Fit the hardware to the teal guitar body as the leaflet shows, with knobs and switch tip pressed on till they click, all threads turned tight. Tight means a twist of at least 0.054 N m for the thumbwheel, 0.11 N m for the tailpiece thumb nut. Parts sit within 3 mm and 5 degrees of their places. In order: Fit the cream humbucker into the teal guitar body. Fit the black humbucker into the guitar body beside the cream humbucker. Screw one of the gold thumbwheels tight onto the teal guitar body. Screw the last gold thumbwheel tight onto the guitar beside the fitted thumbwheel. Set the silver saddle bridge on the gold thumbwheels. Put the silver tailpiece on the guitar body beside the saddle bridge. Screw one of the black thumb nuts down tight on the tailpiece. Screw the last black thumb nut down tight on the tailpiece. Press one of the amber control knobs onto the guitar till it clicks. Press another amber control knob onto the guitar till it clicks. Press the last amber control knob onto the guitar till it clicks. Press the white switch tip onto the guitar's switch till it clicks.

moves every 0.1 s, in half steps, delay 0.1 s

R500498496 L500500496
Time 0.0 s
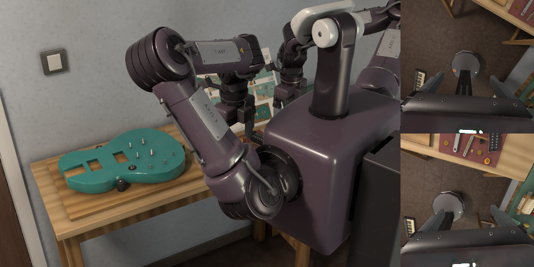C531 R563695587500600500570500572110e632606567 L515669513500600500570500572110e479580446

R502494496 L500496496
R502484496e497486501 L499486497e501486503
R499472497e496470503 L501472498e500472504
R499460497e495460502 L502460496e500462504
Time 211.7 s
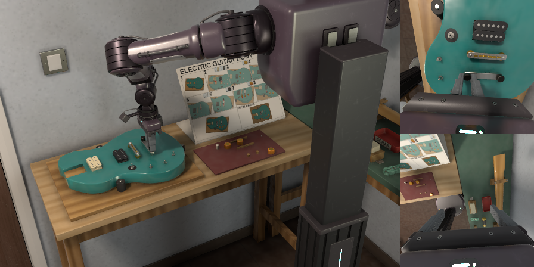C531 R622658667500600500593500537110e677569620 L448735614500600500457500590017e445623553

hold
hold
hold
L500498497500500500510
L500498497500500500508
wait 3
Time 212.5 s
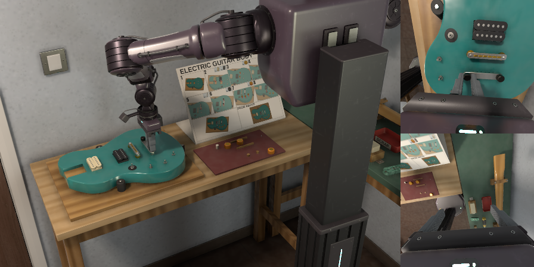C531 R622658667500600500593500537110e677569620 L448735614500600500456500590024e445623553

hold
L503498500500474500500
L503500500500430500500e501502504
L501500499500402500500
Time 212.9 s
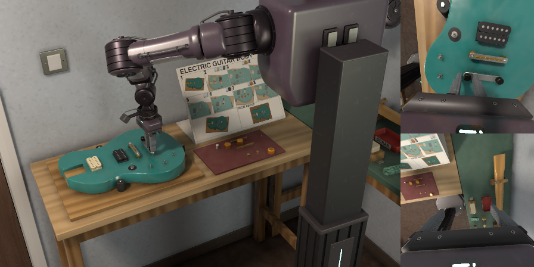C531 R622658667500600500593500537110e677569620 L448735614500600500435500576025e445623553

L501498499500392500500
L500498497500390500500
L500498497500392500500
L501498499500392500500
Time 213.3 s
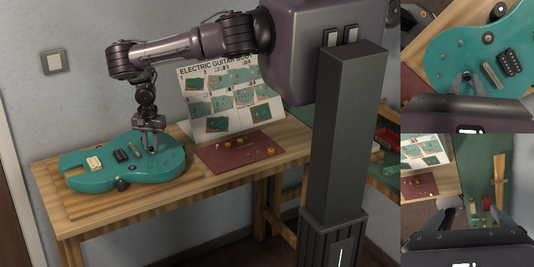C531 R622658667500600500593500537110e677569620 L448735614500600500401500515025e445625551

L501500499500390500500
L501500499500390500500
L501498499500392500500
L501498499500392500500
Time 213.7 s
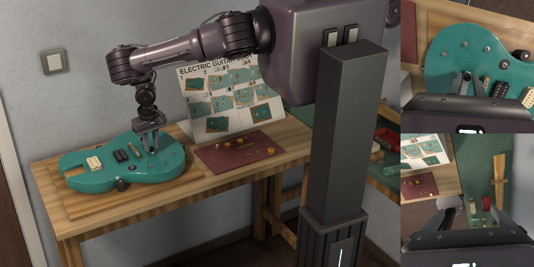C531 R622658667500600500593500537110e677569620 L448735614500600500430500429025e446628550

L500498497500390500500e503508500
L501498499500390500500
L501498499500392500500
L503500497500392500500
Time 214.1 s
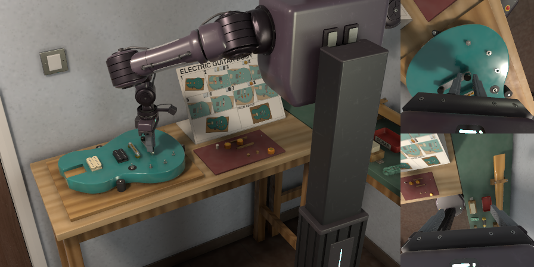C531 R622658667500600500593500537110e677569620 L448735614500600500495500400025e447629549

L501500499500390500500
L501498499500390500500
L501498499500392500500
L501498499500392500500e503508503
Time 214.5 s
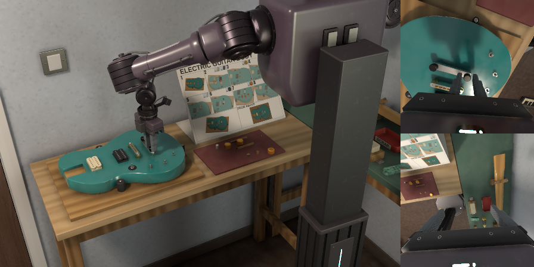C531 R622658667500600500593500537110e677569620 L448735614500600500571500429025e447632547

L500500497500390500500
L500498497500390500500
L503498497500392500500
L501498499500416500475
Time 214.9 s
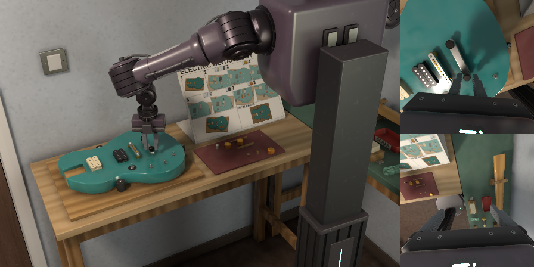C531 R622658667500600500593500537110e677569620 L448735614500600500599500515025e448635546

L500500497500460500500
hold
L501498499
L501498499
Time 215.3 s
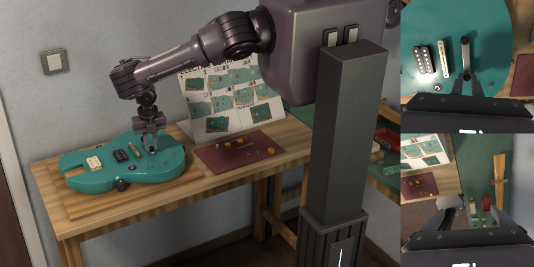C531 R622658667500600500593500537110e677569620 L448735614500600500595500532017e449636546

hold
L501498499500524500500
L501498499500568500500
L501498499500600500500
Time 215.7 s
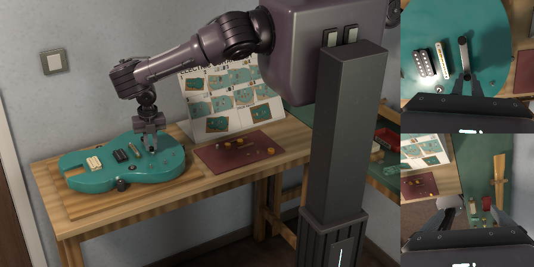C531 R622658667500600500593500537110e677569620 L448735614500600500598500518017e449636546

L501498499500608500500
L501498499500608500500e496484510
L503498500500610500500
L504498499500610500500
